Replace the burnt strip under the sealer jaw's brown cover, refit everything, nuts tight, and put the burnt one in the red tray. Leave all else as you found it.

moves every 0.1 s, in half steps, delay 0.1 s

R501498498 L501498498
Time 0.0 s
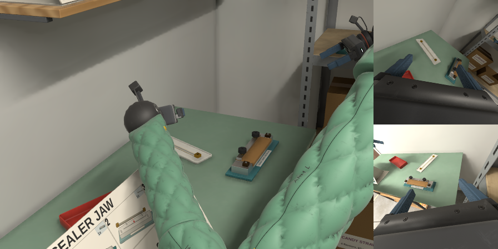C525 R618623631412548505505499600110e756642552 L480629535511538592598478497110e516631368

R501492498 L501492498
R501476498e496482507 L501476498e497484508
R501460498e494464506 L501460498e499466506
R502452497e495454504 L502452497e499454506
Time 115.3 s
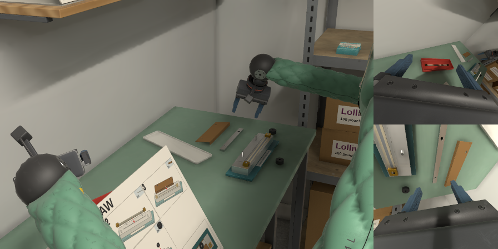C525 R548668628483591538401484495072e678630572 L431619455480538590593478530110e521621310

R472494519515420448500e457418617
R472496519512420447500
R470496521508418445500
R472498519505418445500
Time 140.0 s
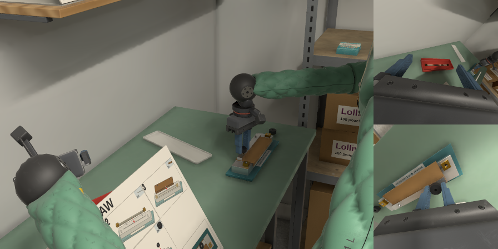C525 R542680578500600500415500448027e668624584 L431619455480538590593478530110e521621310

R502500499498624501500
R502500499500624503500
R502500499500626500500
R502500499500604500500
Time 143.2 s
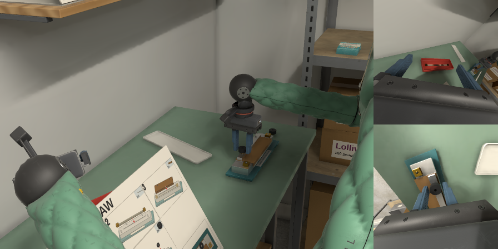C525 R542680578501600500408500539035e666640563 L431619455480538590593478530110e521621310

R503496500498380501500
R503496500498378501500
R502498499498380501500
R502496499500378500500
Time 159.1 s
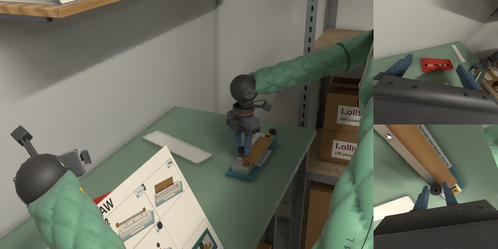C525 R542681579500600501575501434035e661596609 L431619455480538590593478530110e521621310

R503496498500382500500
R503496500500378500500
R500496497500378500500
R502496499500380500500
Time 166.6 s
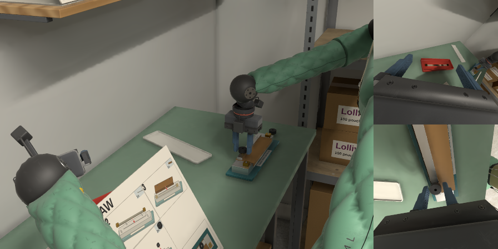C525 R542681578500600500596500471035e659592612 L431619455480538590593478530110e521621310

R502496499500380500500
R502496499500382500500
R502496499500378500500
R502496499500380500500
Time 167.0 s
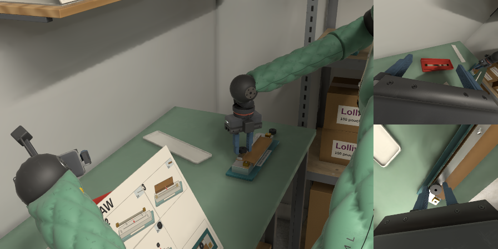C525 R542681578500600500584500554035e656586616 L431619455480538590593478530110e521621310

R502498499500384500500
R502498499500410500500
R502498499500438500484
R502496499500470500500
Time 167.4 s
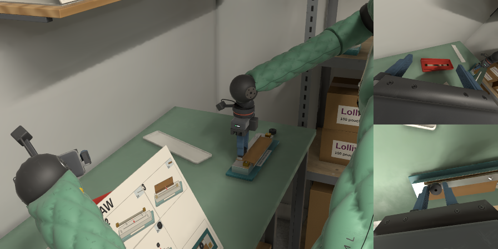C525 R542681578500600500533500594035e654582618 L431619455480538590593478530110e521621310

R500496497498490501500
hold
hold
hold
R500496497500534500490
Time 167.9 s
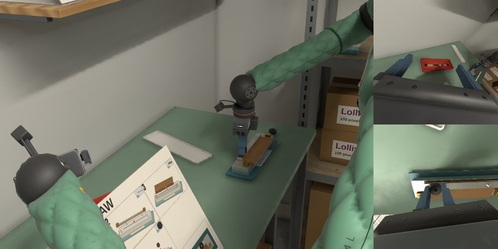C525 R542681578500600500528500596027e654582618 L431619455480538590593478530110e521621310

R500496497500568500500
R500496497500594500500
R500496497500608500500
R500496497500614500500
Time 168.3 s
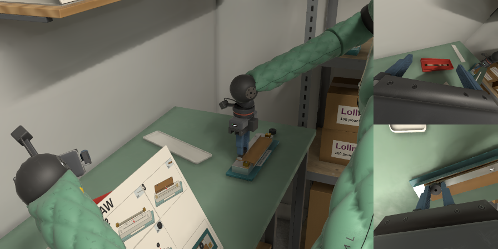C525 R542681578500600500571500570026e656585616 L431619455480538590593478530110e521621310

R500496497500614500500
R500496497500616500500
R500496497500614500500
R500496497500616500500
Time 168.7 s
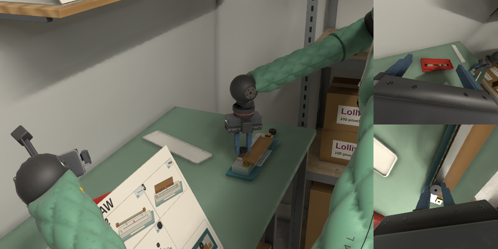C525 R542681579500600500600500496026e658591613 L431619455480538590593478530110e521621310

R500496497498616501500
R500496497498616501500e511544471
R500496497500616500500
R500496497500616500500
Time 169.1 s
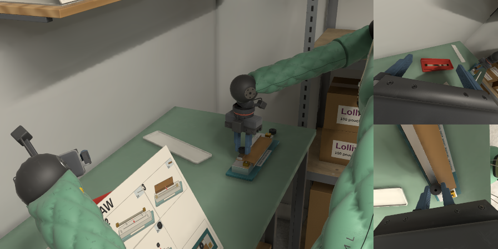C525 R542681578500600500566500425026e662598608 L431619455480538590593478530110e521621310

R500496497500618500500
R500496497498616501500
R500496497498614501500
R500496497498616501500
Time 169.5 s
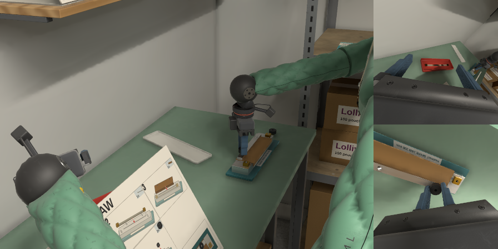C525 R542681578500600500500500400026e664604603 L431619455480538590593478530110e521621310

R500496497498614501500
R500496497498608501500
R500496497498604501500
R500496497498598501500
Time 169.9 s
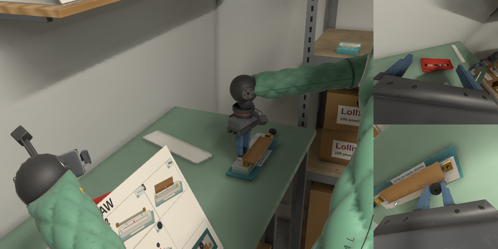C525 R542681578500600500422500437026e667617591 L431619455480538590593478530110e521621310

R500496497498590501500
R500496497498578501500
R500496497500574503500
R502496499500562503500
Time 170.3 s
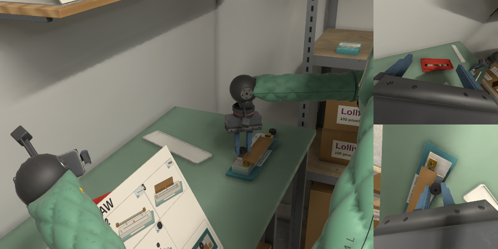C525 R542681578500600500400500493026e668628580 L431619455480538590593478530110e521621310

R502494499498556501500
R502496499498552501500
R502496499500550500500
R502496499500538500500
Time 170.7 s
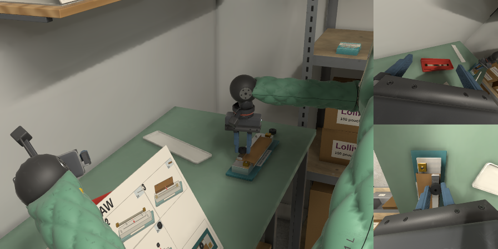C525 R542681578500600500405500532026e668635571 L431619455480538590593478530110e521621310

R502496499500526500500
R502496499500520500500
R502496499500520500500
R502498499500496500500
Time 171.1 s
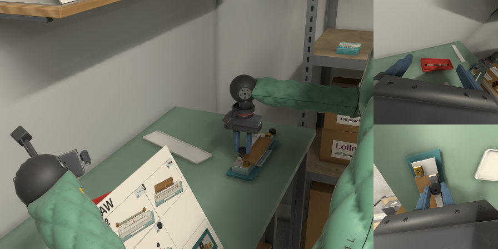C525 R542681578500600500412500548026e667637567 L431619455480538590593478530110e521621310

hold
hold
hold
hold
R503498500500498500513
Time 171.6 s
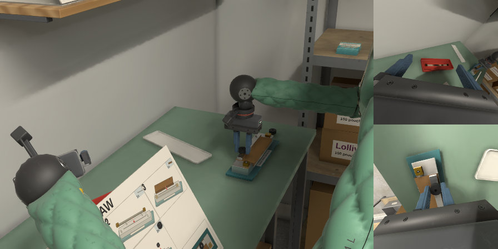C525 R542681578500600500411500545026e667637568 L431619455480538590593478530110e521621310

hold
hold
hold
hold
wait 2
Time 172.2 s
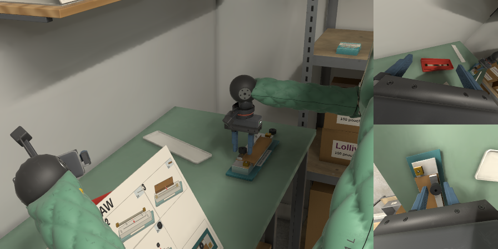C525 R542681578500600500410500544039e667637568 L431619455480538590593478530110e521621310

R503476500
R504456505500494500500
R519456531500462500500
R537470557500424500500
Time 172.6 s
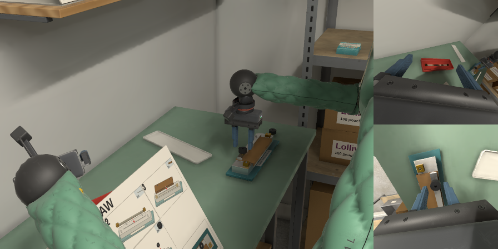C525 R543675580500600500406500535039e668633572 L431619455480538590593478530110e521621310

R549484576498402501500
R550490580498396501500
R550494580500394500500
R549496579500394500500
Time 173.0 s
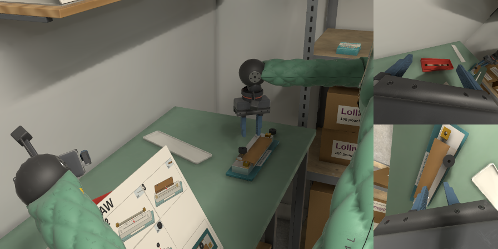C525 R553673597500600500407500463039e679610593 L431619455480538590593478530110e521621310

R549496579500394500500
R551496577500392500500
R551496577500392500500
R549500576500394500500
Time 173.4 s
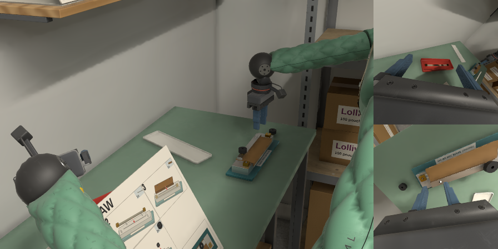C525 R563673613500600500459500409039e685586607 L431619455480538590593478530110e521621310

R548504577500396500500
R549508576500396500500
R546518571500400500500
R543526568500404500500
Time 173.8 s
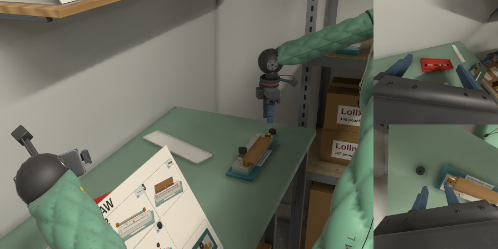C525 R572676629500600500531500405039e687569613 L431619455480538590593478530110e521621310

R532534551500428500500
R522536531501454502500
R511526511501478502500
R504508502
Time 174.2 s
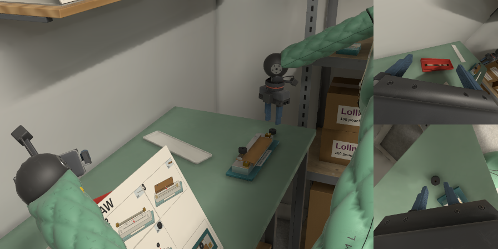C525 R577683637499600499564500423039e687568614 L431619455480538590593478530110e521621310

hold
hold
hold
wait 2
R500494497
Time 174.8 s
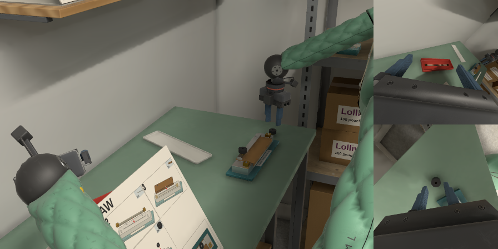C525 R577683637499600500564500423039e687568614 L431619455480538590593478530110e521621310

hold
hold
hold
R500508497
R502522496
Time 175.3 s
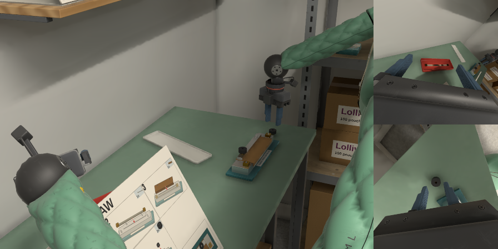C525 R577684637499600500564500423039e687569613 L431619455480538590593478530110e521621310

R502534496502500499500
R502536499
R502530499
R503522498
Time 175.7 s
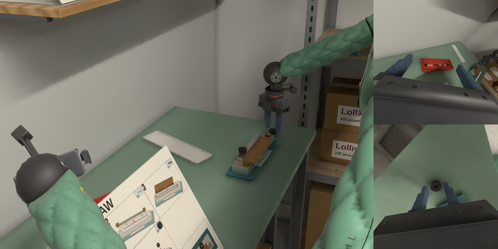C525 R577692637500600500564500423039e685576611 L431619455480538590593478530110e521621310

R502508496
hold
hold
R502496499500500500483
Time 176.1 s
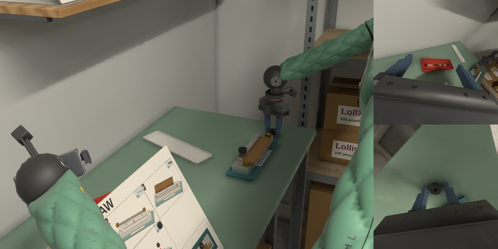C525 R577693637500600500564500423039e685577611 L431619455480538590593478530110e521621310

hold
hold
hold
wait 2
R500476497
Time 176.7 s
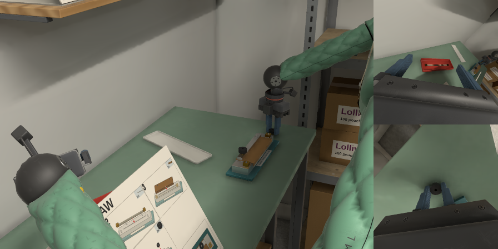C525 R577693637500600500564500423027e685577611 L431619455480538590593478530110e521621310

R499452496500496500500
R494426489500480500500
R487416477500460500500
R479426463500434500500
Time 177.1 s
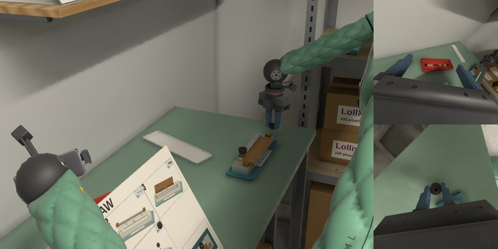C525 R576683636500600500571500430027e686566614 L431619455480538590593478530110e521621310

R473448453499416498500
R466468448499404498500
R466482448500402500500
R466490448500402500500
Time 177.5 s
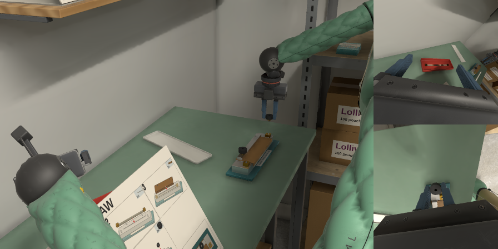C525 R570674627501600500598499482027e683565616 L431619455480538590593478530110e521621310

R465494446498402501500
R466498448498406501500
R469500448501406502500
R469504451501408502500
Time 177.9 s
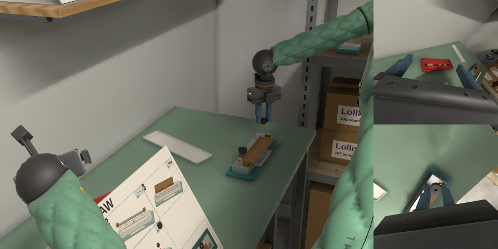C525 R563673617500600500587500550027e679570616 L431619455480538590593478530110e521621310

R470508452500412500500
R478512462500432500500e474542493
R483516472500452500500e480540490
R494510487500476500500
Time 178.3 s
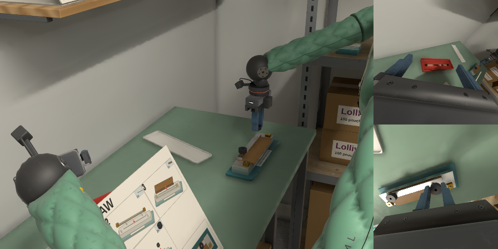C525 R557676608500600500547500588027e675576615 L431619455480538590593478530110e521621310

R498502494500492500500
hold
hold
R504500499
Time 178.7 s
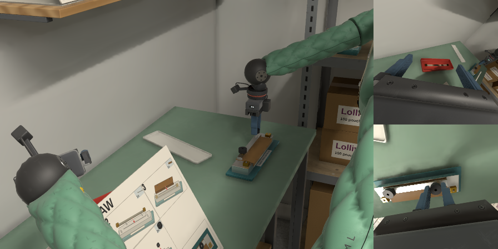C525 R557677607500600500541500591027e674577615 L431619455480538590593478530110e521621310

R504502499
R504506499
R502508499
R500506497
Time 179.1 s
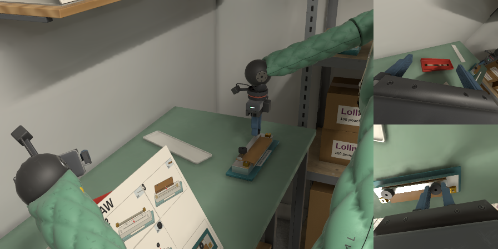C525 R557679607500600500541500591027e675578615 L431619455480538590593478530110e521621310

R500502497
R500500497
hold
hold
R502500499500534500500
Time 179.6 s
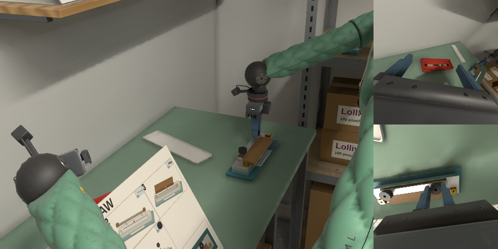C525 R557680607500600500541500591027e674578614 L431619455480538590593478530110e521621310

R502500499500570500500
R502500499500598500500
R502500499500612500500
R500500497501616502500e506542478
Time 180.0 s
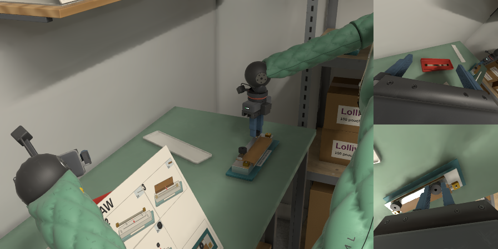C525 R557680607500600500581500559027e676582612 L431619455480538590593478530110e521621310

R500500497500618500500
R502500499500620500500
R500500497500622500500e505552468
R500500497500626500500
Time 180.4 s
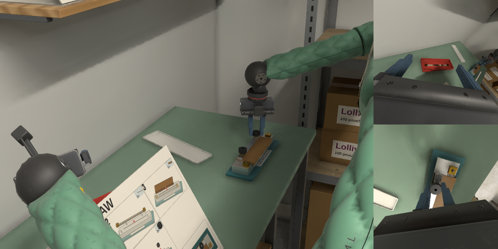C525 R557680607500600500598500480027e678589608 L431619455480538590593478530110e521621310

R500500497500628500500
R502500499500626500500e505570455
R502500499500626500500
R500500497500626500500
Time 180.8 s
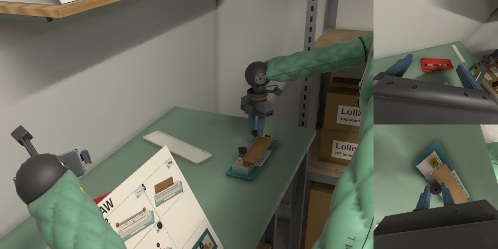C525 R557680607500600500545500411027e681601599 L431619455480538590593478530110e521622310

R500500497500624500500
R500500497500626503500e493586427
R500500497500624503500
R502500499501624502500
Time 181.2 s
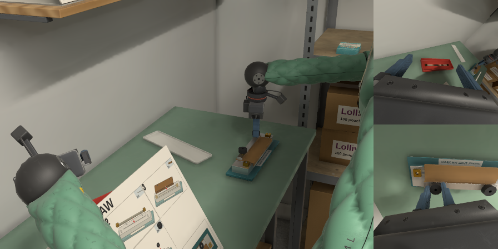C525 R557680607500600500459500409027e681617585 L431619455480538590593478530110e521621310

R502500499500626500500
R500500497498628501500
R500500497500626503500
R502500499500624503500
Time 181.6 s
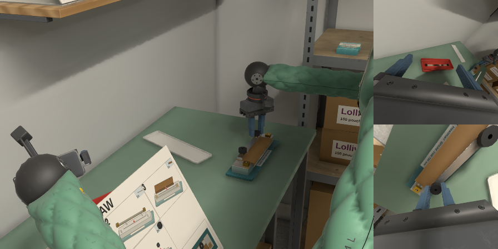C525 R557680607501600500403501475027e676634567 L431619455480538590593478530110e521621310

R502500499500622503500
R502500499500626503500
R502500499498622501500
R502500499498602501500
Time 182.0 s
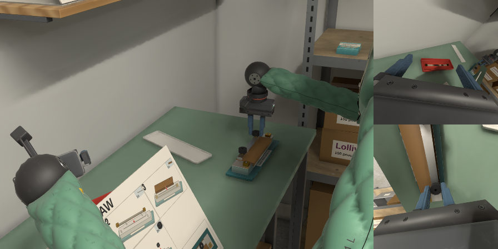C525 R557680607500600501420500559027e663650544 L431619455480538590593478530110e521621310

R502500499498570501500
R502500499500540500500
R502500499500516500500
hold
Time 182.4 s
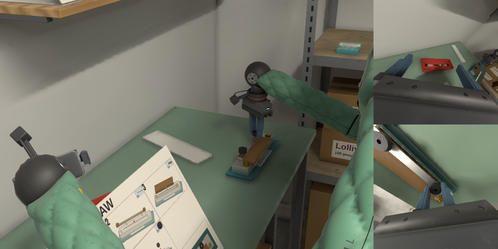C525 R557680607501600501452500588027e656655535 L431619455480538590593478530110e521621310

hold
R502500499498500501510
R502500499498500501508
hold
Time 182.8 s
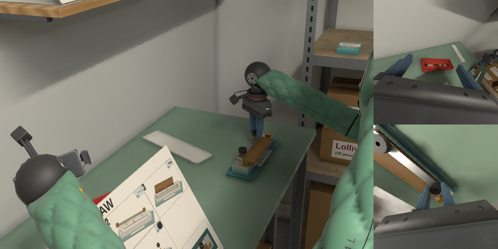C525 R557680607500600500453500588027e656655535 L431619455480538590593478530110e521621310

hold
hold
hold
hold
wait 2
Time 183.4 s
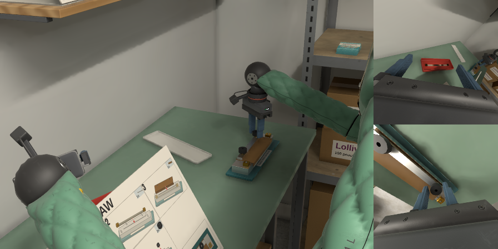C525 R557680607500600500453500588035e656655534 L431619455480538590593478530110e521621310

hold
R504500502
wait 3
R503498500501466502500
R501498502501430502500
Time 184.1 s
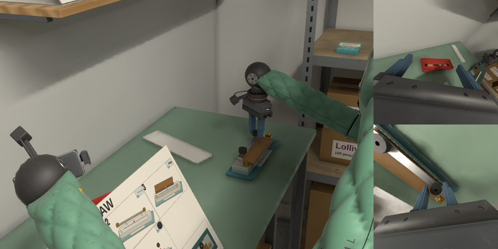C525 R557680607500600500451500587035e658654536 L431619455480538590593478530110e521621310

R502498503500402500500e564450597
R502498503500388500500
R504498502500380500500
R503498500498380501500
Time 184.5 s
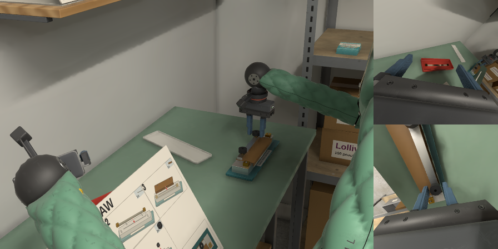C525 R557680607500600501406500534035e671642556 L431619455480538590593478530110e521621310

R503496500500380500500
R502496499500376500500
R502496499498380501500
R503496500497378500500
